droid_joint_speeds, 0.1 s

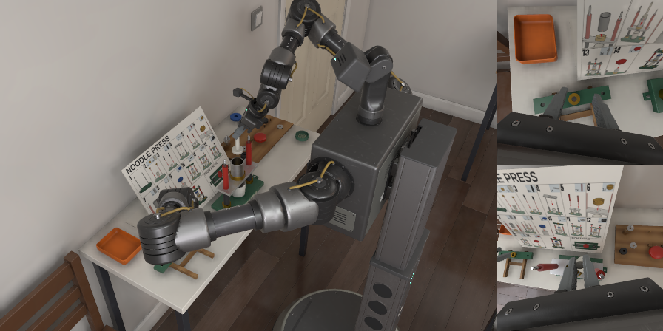R joints 117 11 -111 124 -65 -18 4, 509 -56 263, 50 16 -85, 29 -96 0, 12. L joints 93 55 -119 119 -42 -29 -56, 520 305 93, 45 -16 -88, -34 -94 0, 48. Torso joints 744. Base. Camera -260 1092 1322, 40 -64 -66, -85 -53 -1

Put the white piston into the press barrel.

[0.06, -0.26, 0.06, 0.17, -0.10, -0.02, 0.45, 1.00, 0.07, 0.00, -0.12, -0.01, 0.08, 0.03, -0.02, 0.56, -0.005, 0.000, 0.000, 0.00]
